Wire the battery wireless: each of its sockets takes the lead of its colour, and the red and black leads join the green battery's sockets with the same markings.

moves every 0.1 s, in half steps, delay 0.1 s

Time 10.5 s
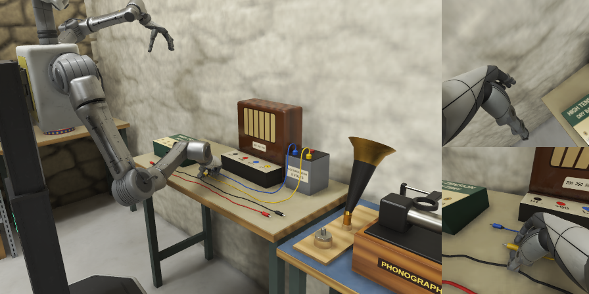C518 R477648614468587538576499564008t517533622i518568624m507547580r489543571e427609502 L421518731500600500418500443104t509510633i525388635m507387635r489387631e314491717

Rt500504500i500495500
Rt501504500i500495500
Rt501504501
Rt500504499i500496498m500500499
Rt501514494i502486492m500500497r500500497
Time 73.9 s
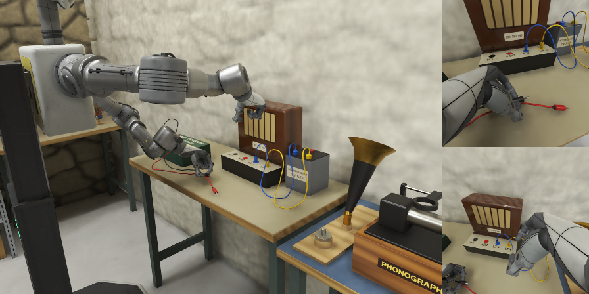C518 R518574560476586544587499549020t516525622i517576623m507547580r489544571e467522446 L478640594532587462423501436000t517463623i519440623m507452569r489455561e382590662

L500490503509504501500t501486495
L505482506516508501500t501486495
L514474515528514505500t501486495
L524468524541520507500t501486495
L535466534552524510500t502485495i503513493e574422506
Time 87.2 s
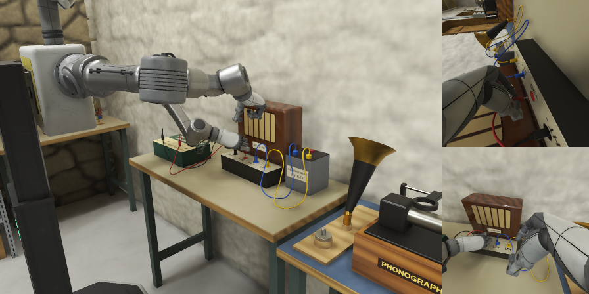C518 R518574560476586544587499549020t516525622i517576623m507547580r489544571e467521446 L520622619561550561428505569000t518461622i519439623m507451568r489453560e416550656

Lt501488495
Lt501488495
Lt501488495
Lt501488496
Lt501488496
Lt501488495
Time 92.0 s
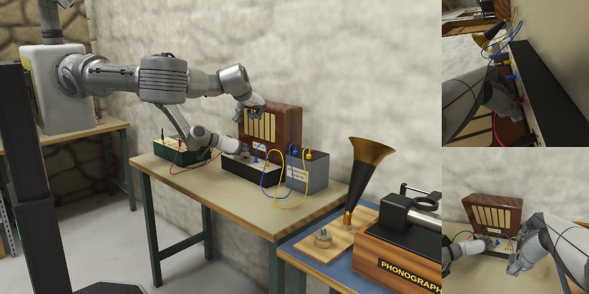C518 R518574560476586544587499549020t516525622i517576623m507547580r489544571e467522446 L521628618562549561428506569002t517463622i519438623m507451568r489453560e415555653

L487492491t500501500i500498500
L477486481t499505500i499494500m500501502r500501502
L465480470t499509500i499491500m500501506r500503506
L450466460t498511500i498489501m500502508r500503507e506474509
L437450451t498512500i498488501m500501508r500502507
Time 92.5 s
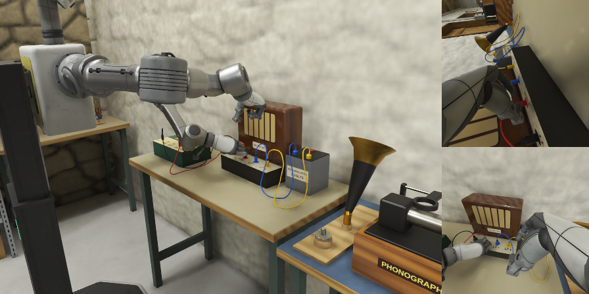C518 R518574560476586544587499549020t516525622i517576623m507547580r489544571e467521446 L514624612563549561428506569014t516471622i518428623m507453574r489456565e415552655

L427436444t498512501i499488501m499500506r500501505
L421432442t498511505i499489504r500500504e507466507
L431438452t498510507i500489507e509468501
L450456467t497513509i500492508m500500501e507476500
L473476483t498507506i500494506
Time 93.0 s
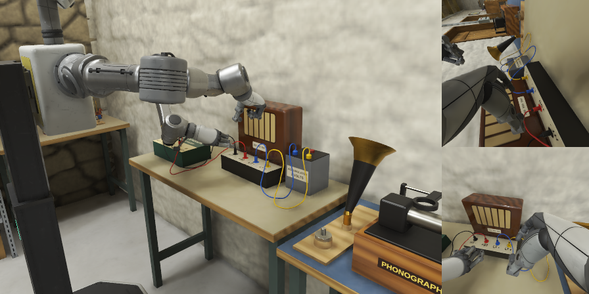C518 R518574560476586544587499549020t516525622i517576623m507547580r489544571e467521446 L497609600563549561428506569042t512489630i516409631m506453580r489456571e417544658

L489490495
hold
Lt500499500
hold
hold
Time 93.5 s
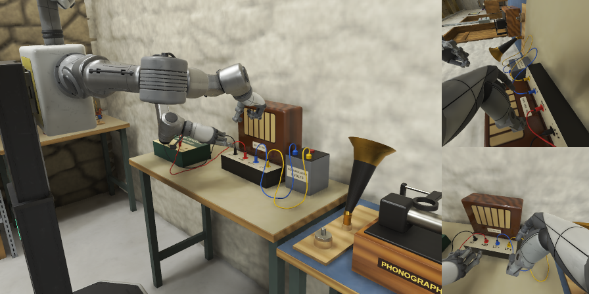C518 R518574560476586544587499549020t516525622i517576623m507547580r489544571e467522446 L496608599562549561428506569046t512492633i516407634m506453580r489456571e417544658

hold
hold
hold
hold
hold
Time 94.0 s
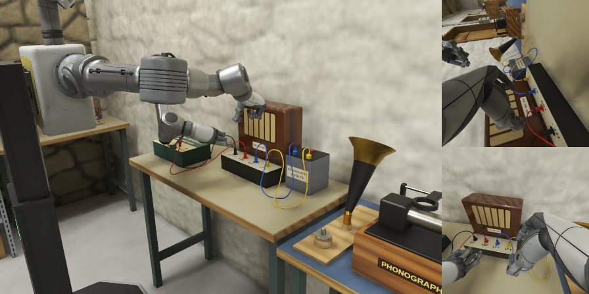C518 R518574560476586544587499549020t516525622i517576623m507547580r489544571e467521446 L496608599562548561428506569046t512491633i516407634m506453580r489456571e417544658

hold
hold
hold
hold
hold
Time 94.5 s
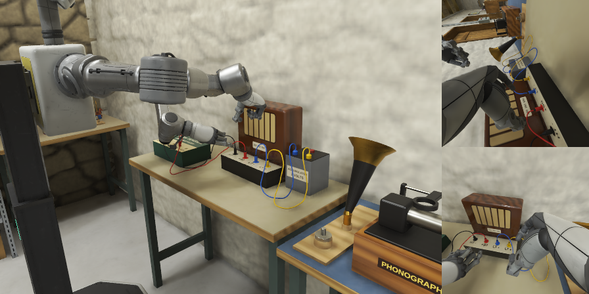C518 R518574560476586544587499549020t516525622i517576623m507547580r489544571e467521446 L496608599562548561428506569046t512491633i516407634m506453580r489456571e417544658

done
